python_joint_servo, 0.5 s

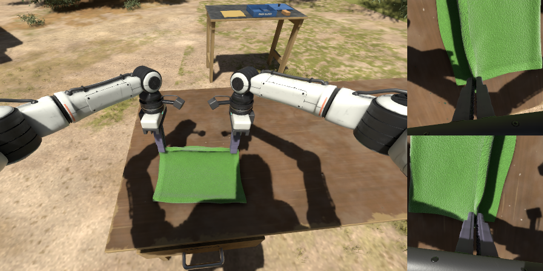R joints 79 17 -92 63 89 -86 -43, 527 -108 861, -14 0 -99, 99 -2 -14, 6. L joints 75 22 -84 65 83 -90 -49, 532 153 861, -14 0 -99, -99 2 14, 6. Torso joints 399. Base. Head 0 49. Camera 148 0 1365, 66 0 -75, 0 -100 0
right.servo_j([1.382, 0.294, -1.600, 1.101, 1.553, -1.509, -0.745])
right.gripper.move(0.006)
left.servo_j([1.315, 0.390, -1.472, 1.136, 1.448, -1.573, -0.847])
left.gripper.move(0.006)
torso.move(0.399)
base.move(0.000, 0.000, 0.000)
head.move(0.002, 0.850)

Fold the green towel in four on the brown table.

right.servo_j([1.331, 0.155, -1.594, 0.779, 1.559, -1.503, -0.927])
right.gripper.move(0.003)
left.servo_j([1.290, 0.230, -1.475, 0.780, 1.449, -1.555, -1.040])
left.gripper.move(0.007)
